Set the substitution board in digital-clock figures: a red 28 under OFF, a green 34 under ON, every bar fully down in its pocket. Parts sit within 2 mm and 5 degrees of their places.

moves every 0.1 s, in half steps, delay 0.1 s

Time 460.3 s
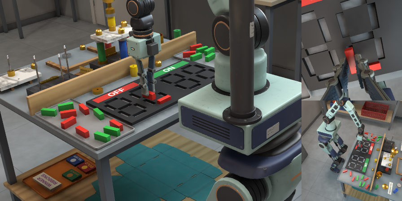C526 R485670627499600500573500568015e521528592

R500510500
R500510500
R500510500
R500510500
R500510500
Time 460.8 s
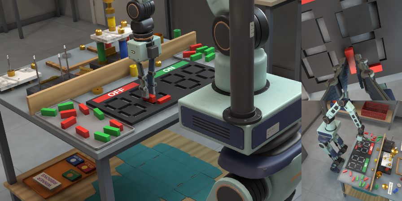C526 R485673626500600500573500568015e520529593

R500510500
R500512500
R500512500
R500510500
R500506500
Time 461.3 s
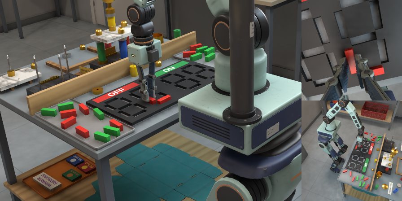C526 R485676626500600500573500568015e518531595

R500502500500500500515
R500502500
hold
hold
hold
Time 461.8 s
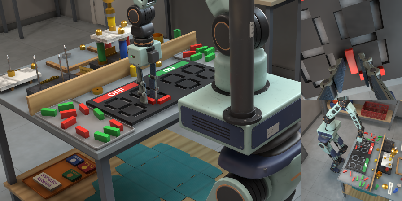C526 R485677627500600500573500568030e518532596

hold
R499480498
R495460494
R475456477
R452468459
R433482444
